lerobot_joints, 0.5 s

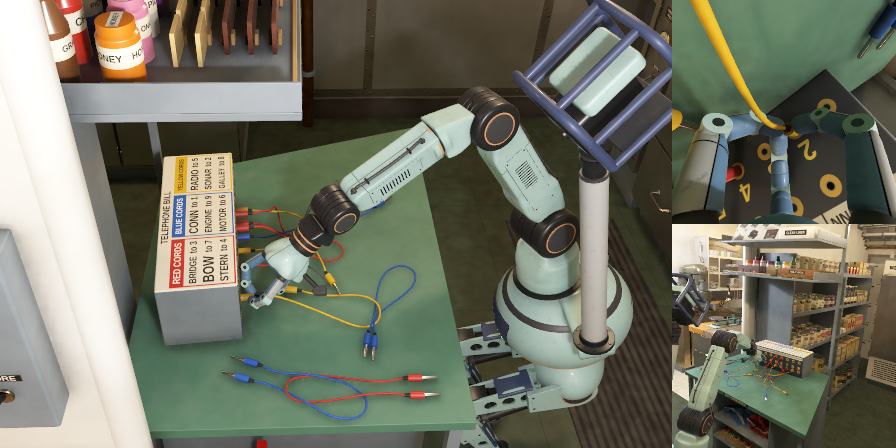R joints -23 13 90 -17 19 1, 640 247 33, 67 25 -70, 56 45 70, 6, tips 0 -8 131, 12 11 133, -9 -1 130. Torso joints 47. Base. Camera 521 1277 1112, -4 -76 -65, -100 3 2
{"j1.pos": -23.3, "j2.pos": 13.2, "j3.pos": 90.0, "j4.pos": -17.3, "j5.pos": 19.2, "j6.pos": 1.3, "grip.pos": 4, "thumb_x.pos": 0.0, "thumb_y.pos": -8.0, "thumb_z.pos": 130.6, "index_x.pos": 12.3, "index_y.pos": 10.6, "index_z.pos": 133.1, "middle_x.pos": -8.6, "middle_y.pos": -1.5, "middle_z.pos": 130.1, "t1.pos": 47.1, "forward.pos": 0.0, "left.pos": 0.0, "turn_left.pos": 0.0}

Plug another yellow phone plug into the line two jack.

{"j1.pos": -23.0, "j2.pos": 14.7, "j3.pos": 88.4, "j4.pos": -18.9, "j5.pos": 18.0, "j6.pos": 2.6, "grip.pos": 0, "thumb_x.pos": 0.0, "thumb_y.pos": 3.0, "thumb_z.pos": 123.6, "index_x.pos": -6.3, "index_y.pos": -3.5, "index_z.pos": 118.1, "middle_x.pos": 6.6, "middle_y.pos": -3.4, "middle_z.pos": 119.1, "t1.pos": 47.1, "forward.pos": -0.2, "left.pos": 0.0, "turn_left.pos": 0.0}
